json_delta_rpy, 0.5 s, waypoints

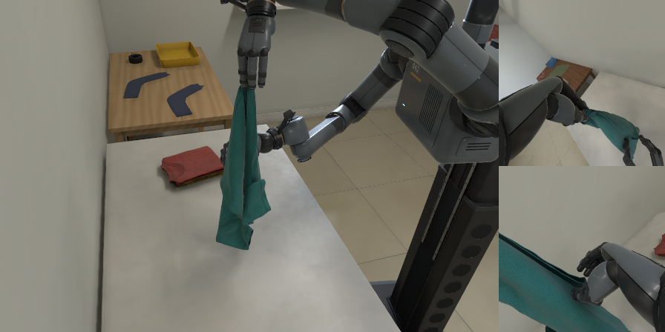R 607 -2 1073, 47 86 -20, 88 -48 -1, 34, tips 17 22 123, 26 72 125, 6 72 125, -15 72 121. L 580 54 1326, 1 0 -100, -20 -98 0, 0, tips 16 -41 125, 24 -54 126, 6 -50 126, -13 -48 121. Base. Camera 657 858 1671, -8 -81 -58, -100 9 2

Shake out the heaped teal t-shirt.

{"right": {"position": {"x": 9.2, "y": 6.2, "z": 1.2}, "thumb": {"thumb_x": 0.5, "thumb_y": -0.2, "thumb_z": -0.3}, "index": {"index_x": -0.1, "index_y": 0.1, "index_z": 0.0}, "middle": {"middle_x": 0.0, "middle_y": -0.6, "middle_z": 0.2}, "ring": {"ring_x": -0.4, "ring_y": 0.0, "ring_z": 0.1}}, "left": {"position": {"x": 0.1, "y": 0.0, "z": 0.0}, "thumb": {"thumb_x": 3.0, "thumb_y": -24.5, "thumb_z": -10.0}, "index": {"index_x": -1.1, "index_y": 14.4, "index_z": -6.5}, "middle": {"middle_x": 0.0, "middle_y": 9.1, "middle_z": -4.8}, "ring": {"ring_x": 0.4, "ring_y": -0.9, "ring_z": 0.0}}}
